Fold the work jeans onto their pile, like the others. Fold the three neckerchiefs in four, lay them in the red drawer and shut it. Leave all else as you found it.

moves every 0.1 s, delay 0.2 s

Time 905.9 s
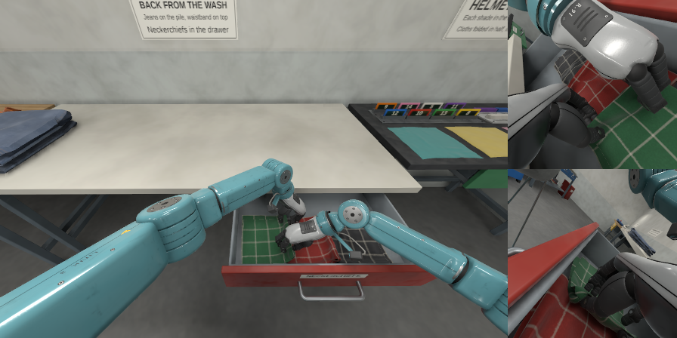C542 R526637310480598501402480501014t516532624i521562626m504562625e607587261 L527637334472596500404472502015t515468625i521438626m504438626e463571292 E500542

Lt500508500
hold
L500499500
hold
hold
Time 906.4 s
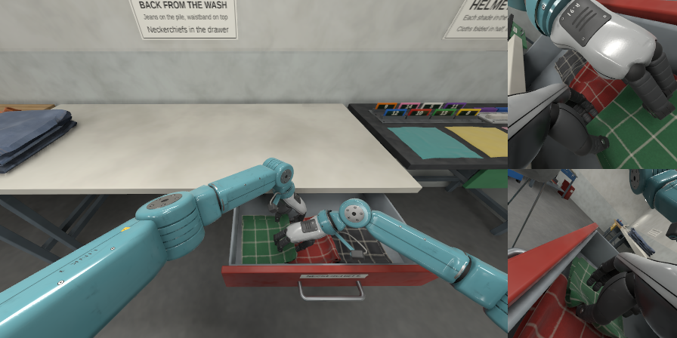C542 R526636310480598501402480501039t515520624i521574626m504574625e608587261 L527636334472596500404472501039t515480625i521426626m504426626e463570292 E500542

hold
R501494500499500499500t500499500 L501494500500500498500m500499500
R503488499i500501500m500501500 L503488499500500497500t500501500i500499500e490494506
R503481499500500498500 L503481499500500495500e484490509
R503478499500500496500t500499500m500501500 L502477499500500493500m500499500e480489510
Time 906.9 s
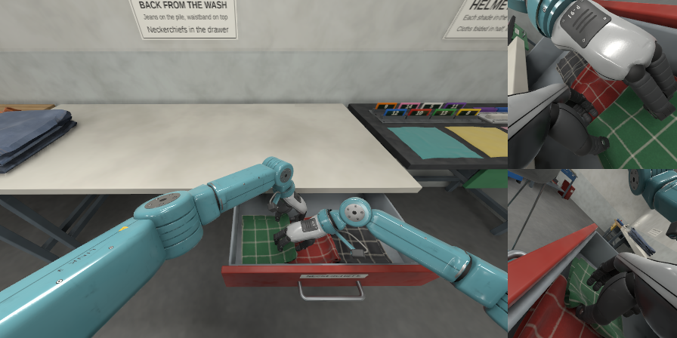C542 R527634310480598500402480501040t515519624i521574626m504574625e608587261 L527635334474597500403474502040t515481625i521426626m504426626e462570293 E500542

R501475500500500494500 L500475500500500492500e477489510
R498475499499500494500i500501500 L498475500500500492500t500501500e477488509
R496476499500500493500 L496475500500500492500e476491507
R495476499500500493500t501499500m500501500 L495476499499500492500i500499500e476495505
R494477499500500494500 L494478499499500492500e478497504
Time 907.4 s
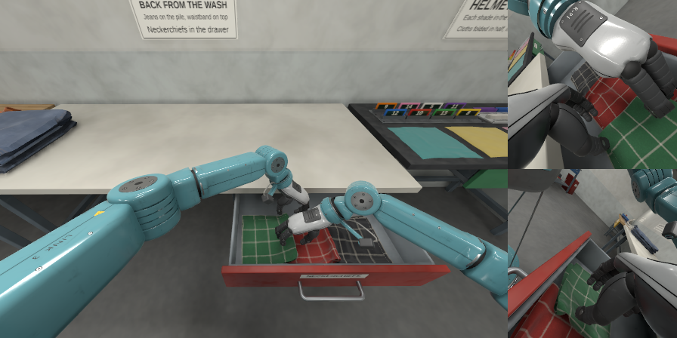C542 R527623309489599500401489502042t515519624i521576626m504576626e610581264 L528623334486599501401486501042t515482625i521425626m504425626e452564298 E500542

R493479499499500495500t500499500 L493480500499500493500
R494483499500500495500 L493483500500500494500
R495488499500500496500 L494488500500500496500
R497494500 L497494500
R499498500
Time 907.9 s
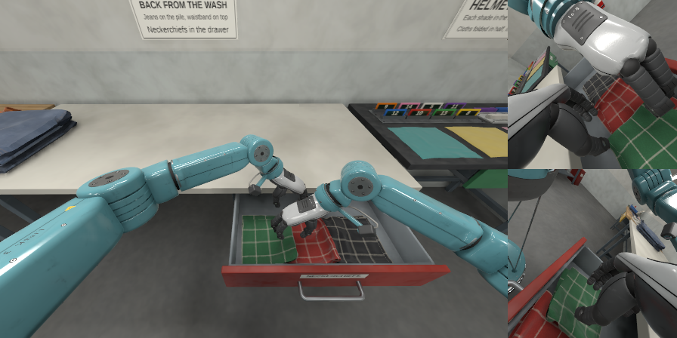C542 R525612309499600500400499502044t515518624i521576626m504576626e607577271 L525612333499600500400499501043t515482625i521424626m504425626e441562300 E500542

hold
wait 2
B497499500
B486495500
B471490500
B458485499
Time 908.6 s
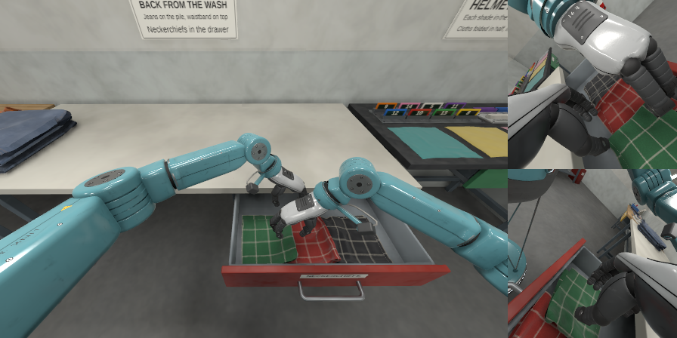C542 R524611309500600500400500502044t515518624i521576626m504576626e607576271 L525611333500600500400500501043t515482625i521424626m504425626e440562298 E500542

B450482499
B449482499
B454484500
L499500501 B464487500
B478492500
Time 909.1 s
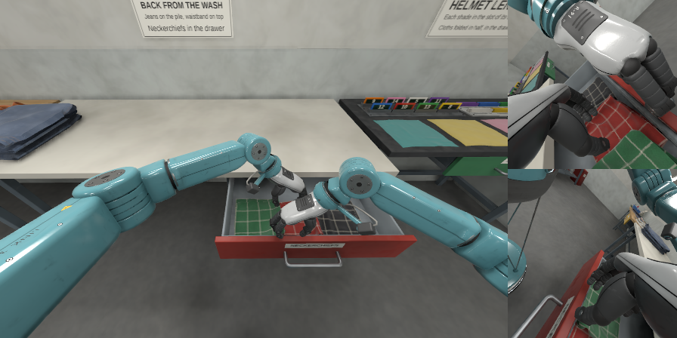C542 R524611309500600500400500502044t515518624i521576626m504576626e606576273 L525611333499600500400499501043t515482625i521424626m504425626e440562300 E500542

hold
hold
R501502502500504501500 L494499502500498500500 B500500500
R505501500501509502500t500501500i500499500m500499500 L489495500500496500500
R507501498501513504500 L484492500500493500500
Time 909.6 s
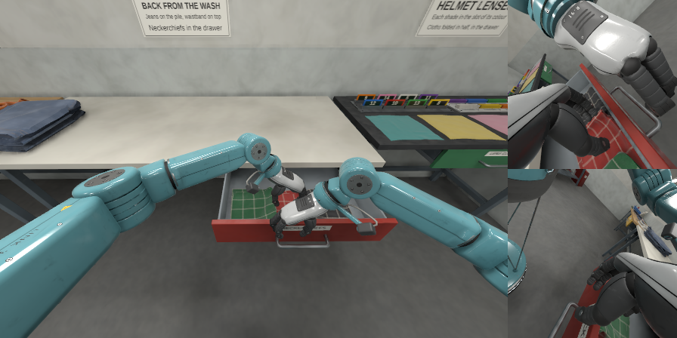C542 R524611309500600500400500502044t515518624i521576626m504576626e607576272 L524611333500600500400500501043t515482625i521424626m504425626e439562299 E500542

R507503500501515504500 L480493503500492499500i500501500
R507505501501517504500t500501500i500499500m500499500 L478494503500491499500
R508504500501517505500i500498500 L477492500500491500500
R508505499501517505500t500505499i500496499m500498499 L477492500500492500500
R507505500502517504500t500502500i500499500m500498500 L477493501499492500500
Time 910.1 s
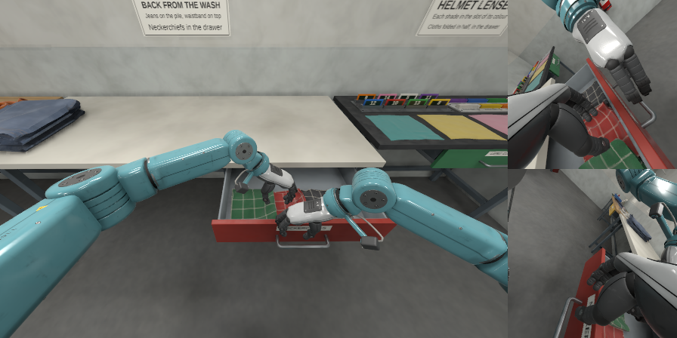C542 R528612309493600503404493528041t515519624i521575626m504575626e614577263 L515607334500600500401500488042t515482625i521425626m504425626e426561299 E500542

R506505500502517504500t500503500i500497500m500498500 L476493501499491500500
R507506498502517504500t500499500i500501500m500501500 L476492500500490500500e476492495
R507506497504517504500m500499500 L476492500500489500500
R506506497505517504500t500499500i500501500 L476493499500489500500
R506507498505516505500 L475493498500488500500
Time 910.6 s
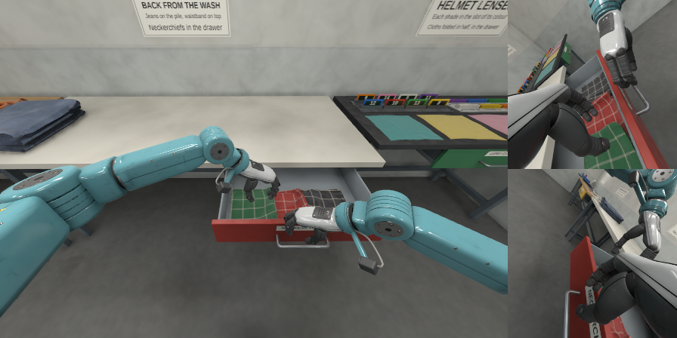C542 R531615309488599508416485553036t515522624i521572625m504573625e618578255 L504604335500600500404501473042t515482625i521425626m504425626e416559297 E500542

R506508498505516505500 L475492498499488500500
R506508497505516504500t500504500i500497500m500499500 L474492498499488500500
R505508497505517504500t500501500i500499500 L474493497500488500500
R504508497505517504500t500503500i500497500m500498500 L473494497500488501500
R504508497505517504500t500499500i500499500m500499500 L473494497500489501500
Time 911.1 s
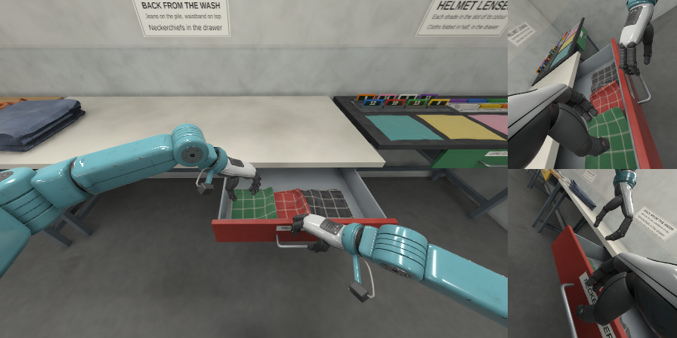C542 R534619308484597521437474573036t515521624i521572625m504572625e619583243 L491600334501600500412501453042t515482625i521425626m504425626e403557293 E500542

R504508498505516503500i500501500 L472493497501488499500
R504508499505516502500t500499500i500501500 L471494496501487498500
R503508499505517501500e480523478 L470495496503485498500e475495480
R502509498504517501500e476523478 L469495497504484497500
R502509498504516501500t500501500e473523477 L468495496505484496500
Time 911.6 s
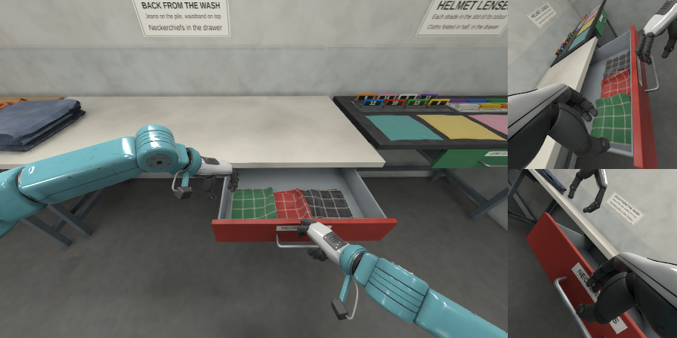C542 R536622307486593534463463586034t515522624i521571625m504571625e613594230 L476596332502600502424502435042t515482625i521425626m504425626e391555285 E500542

R502509499505516500500e471521477 L468496496505485496500
R501509499505515500500 L470496496505486497500
R500507499504513500500t500499500 L472496497504487497500
R500506499503511500500t500501500i500499500 L477498497503489498500
R500505499502508500500 L483499498502492498500
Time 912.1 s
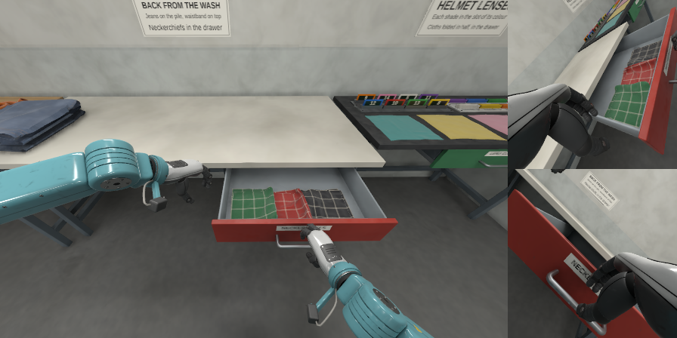C542 R537627307495590544490456589033t515523624i521571625m504571625e599605218 L460594331507599512446513417042t515482625i521425626m504425626e378554272 E500542

R500503499501505500500t500501500 L491500499501495499500
hold
L500500500
hold
hold
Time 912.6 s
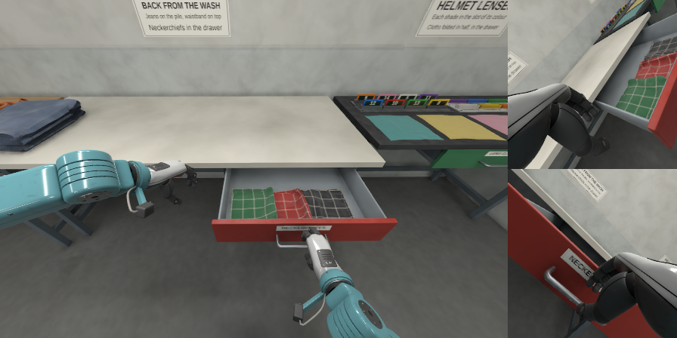C542 R538629307501588547501453588032t515524624i521570625m504571625e592608214 L452593330508598516458518411042t515482625i521425626m504425626e374554266 E500542

R501501501
R501504502
R500505503
R500505503
R500505503
R500506503
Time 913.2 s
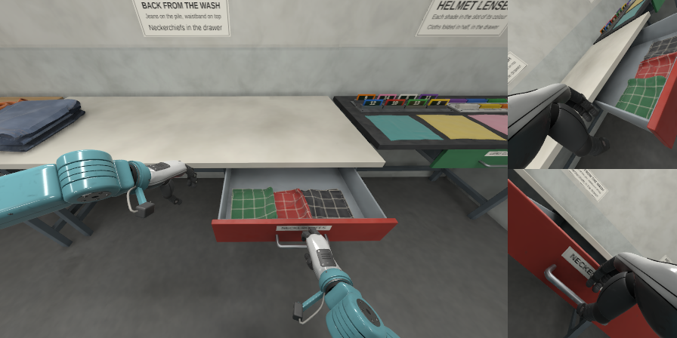C542 R538630308501588547501453588032t515524624i521570625m504571625e592608214 L452593330508598516457518411042t515482625i521425626m504425626e374554266 E500542

R500506503
R500505502m500499500
R500505502
R500505502
R501505503
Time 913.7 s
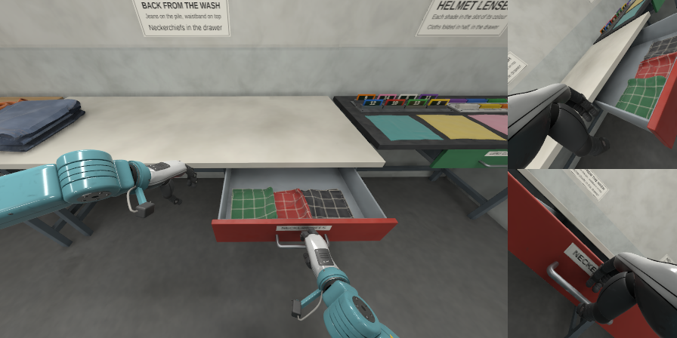C542 R538633309501588547501453588032t515524624i521570625m504570625e591609215 L452593330508598516457518411042t515482625i521425626m504425626e374554266 E500542

R500505503
R500505503
R500505502
R500505502
R500506503
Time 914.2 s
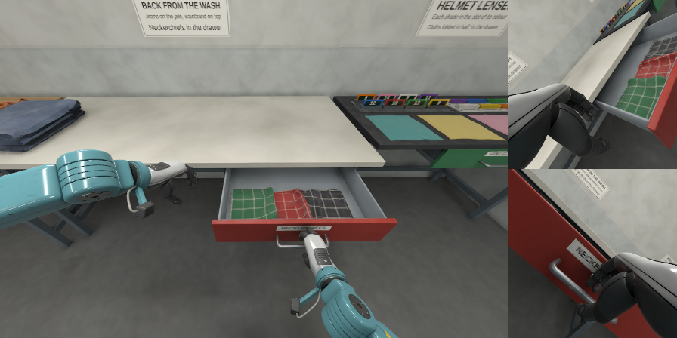C542 R538636310501588547501453588032t515523624i521570625m504570625e590609215 L452593330508598516457518411042t515482625i521425626m504425626e374554266 E500542

R500506503
R500504502
hold
hold
hold
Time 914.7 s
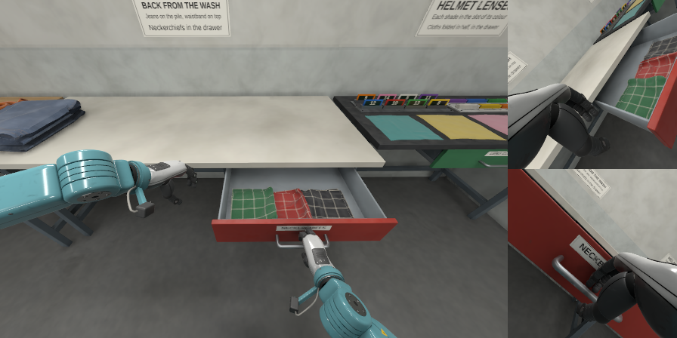C542 R538638311501588547501453588032t515523624i521570625m504570625e590609215 L452593330508598516457518411042t515482625i521425626m504425626e374554266 E500542

hold
hold
R501500499
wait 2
Ri500499500
Rt500504500i500495500m500495500
Ri500495500
Rt500504500i500495500m500495500
Rt500504500i500495500m500495500
Ri500495500m500495500
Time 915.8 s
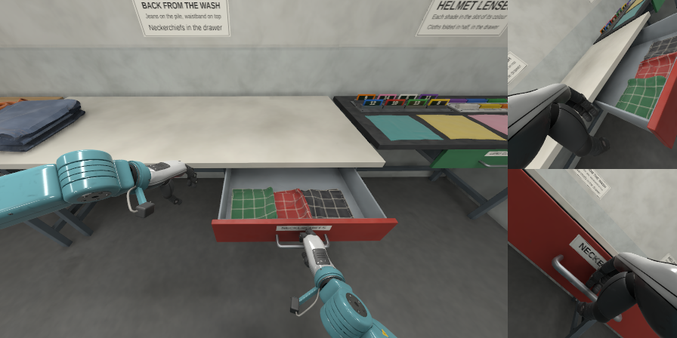C542 R538638311501588547501453588025t515526624i521566625m504566625e590609215 L452593330508598516457518411042t515482625i521425626m504425626e374554266 E500542

Rt500504500i500494500m500495500
Rt500504500i500494500m500495500
Ri500499500m500500499
Rt499504500m500501499
Rt499504500
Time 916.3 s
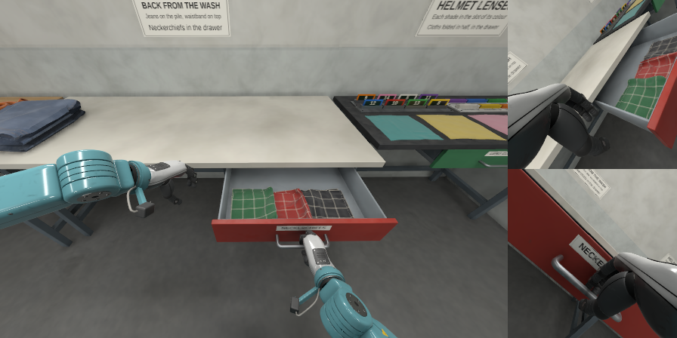C542 R538638311501588547501453588013t516532624i521560626m504560626e590609215 L452593330508598516457518411042t515482625i521425626m504425626e374554266 E500542

Rt500504500
Rt500504500
Rt500504500
Rt500504500
Rt501505498i500494498m500498499
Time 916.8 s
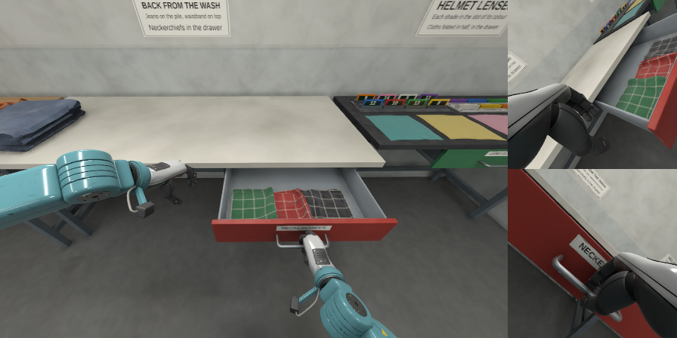C542 R538638311501588547501453588009t515537624i521561626m504562625e590609215 L452593330508598516457518411042t515482625i521425626m504425626e374554266 E500542

Rt502515494i499487496m500494498
Rt503525488i499481492m500491496
Rt503526487i499480491m500491496
Rm501491496
R499497499501499501500
Ri497482492
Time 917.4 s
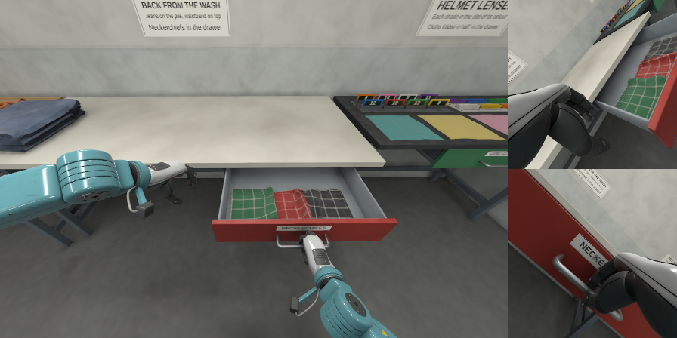C542 R538639311501589546501454589002t516542623i523557625m504559624e590609215 L452593330508598516457517411042t515482625i521425626m504425626e374553265 E500542

R499496499
hold
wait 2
R499496501
R499496504
R499495508
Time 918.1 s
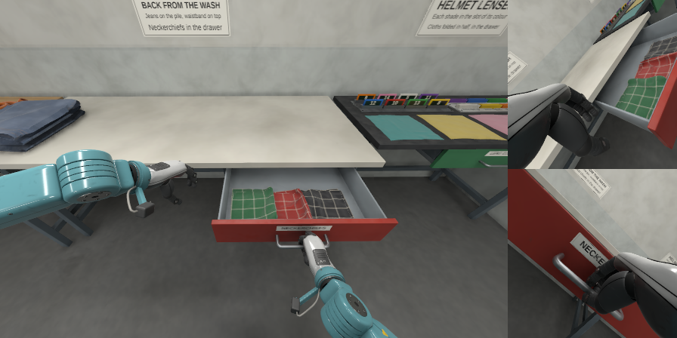C542 R539639311500588547501453588000t516542623i524556625m505558624e590609215 L452593330508598516457517411042t515482625i521425626m504425626e374553265 E500542

R499495511
R499494515501500500500
R499494518
R500494521
R500494523
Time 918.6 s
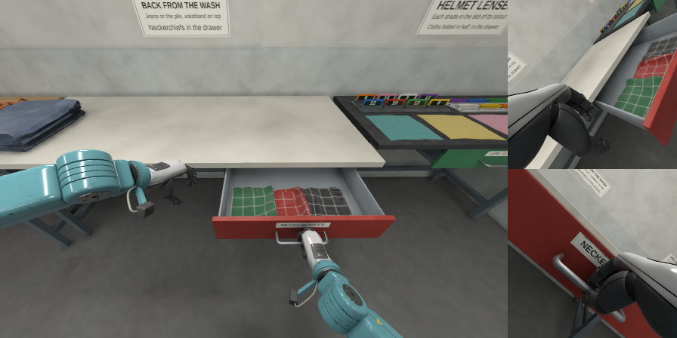C542 R538640316500589546501454589000t515541623i523553623m505555622e589610218 L452593330508598516457517411042t515482625i521425626m504425626e374553266 E500542

R500494523
R500494523
R500494523
R500494524
R500494524
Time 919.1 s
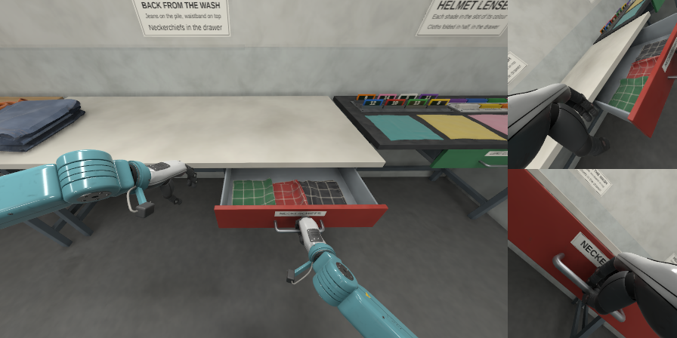C542 R538640327500589546501454589000t515541623i523553623m505555622e587611226 L452593330508598516457518411042t515482625i521425626m504425626e374554266 E500542

R500494524
R500494524
R500494524
R500494523
R500493523
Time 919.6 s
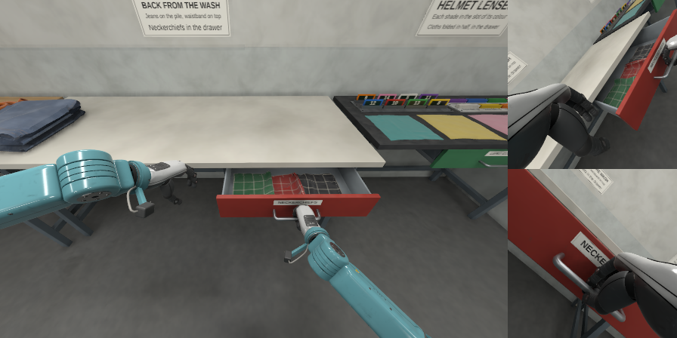C542 R538640338500589546501454589000t515542623i523553623m505554622e584612236 L452593330508598516457517411042t515482625i521425626m504425626e374554266 E500542

R500493524
R500493524
R500493524
R500493524
R500493524
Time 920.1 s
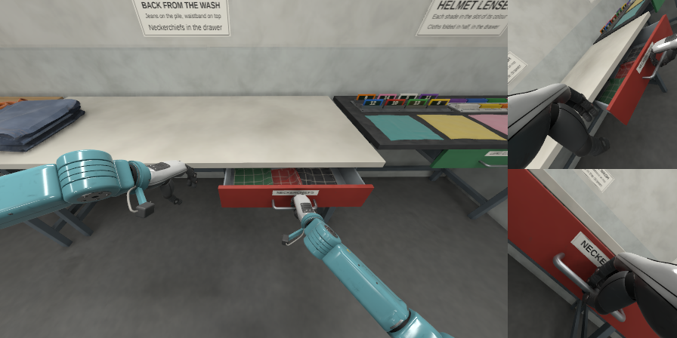C542 R539640349500589546501454589000t515542623i523552623m505554622e581611244 L452593330508598516457517411042t515482625i521425626m504425626e374553265 E500542

R500493523
R500493523
R500493523
R500493521
R500493518
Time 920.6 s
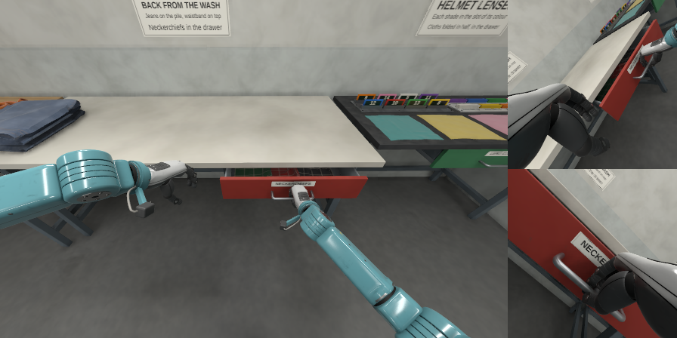C542 R539640362500589546501454589000t515542623i523552623m505554622e577608255 L452593330508598516457517411042t515482625i521425626m504425626e374553265 E500542

R500493515
R500493512
R501493510
R501493508
R500493506
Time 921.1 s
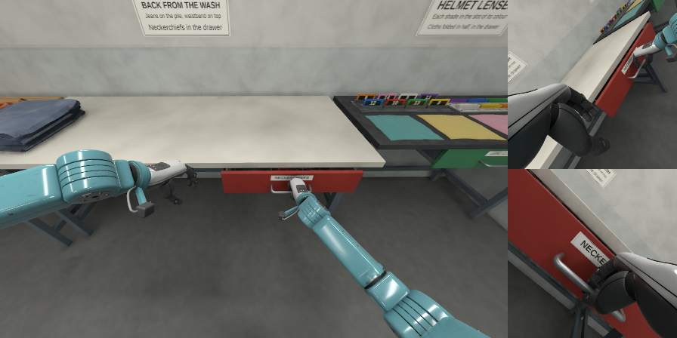C542 R539640368500589546501454589000t515542623i523552623m505554622e574606261 L452593330508598516457517411042t515482625i521425626m504425626e374553265 E500542

R500493504
hold
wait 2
R501493502
R501493503
R501493505
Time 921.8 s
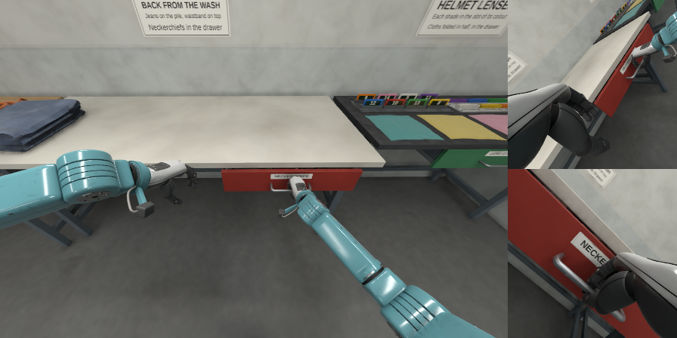C542 R539640370500589546501454589000t515542623i523552623m505554622e574606262 L452593330508598516457517411042t515482625i521425626m504425626e374553265 E500542

R500493505
R500493505
R501493504
R501493504
R501493505
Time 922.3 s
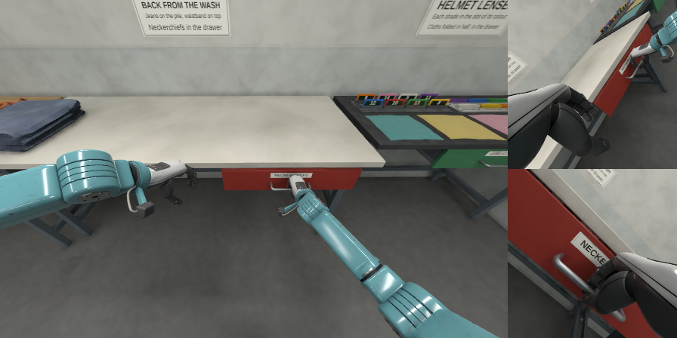C542 R539640371500589546501454589000t516542623i523552623m505554622e573606263 L452593330508598516457517411042t515482625i521425626m504425626e374553265 E500542

R501493505
R501493505
R501493505
R501493505
R501493505
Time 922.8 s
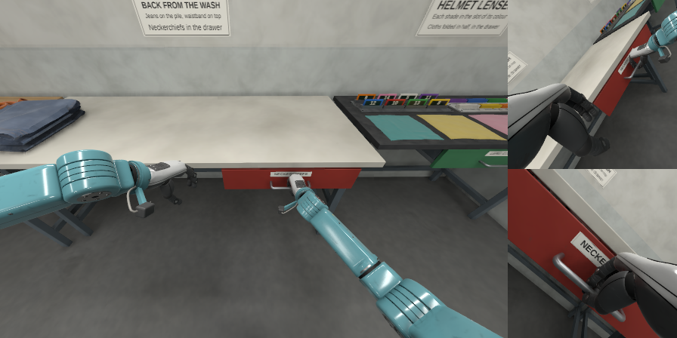C542 R539640373500589547501453589000t516542623i523552623m505554622e572605265 L452593330508598516457517411042t515482625i521425626m504425626e374553265 E500542

R501493504
R501493504
R501493505
R501493505
R501493505
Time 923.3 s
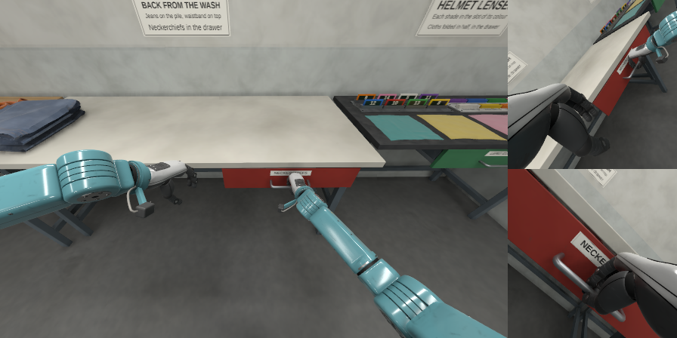C542 R539640375500589546501454589000t516542623i523552623m505554622e572604266 L452593330508598516457517411042t515482625i521425626m504425626e374553265 E500542

R501493505
R501493505
R501493504
R501493505t503525488i497488494m500498499
R501493506
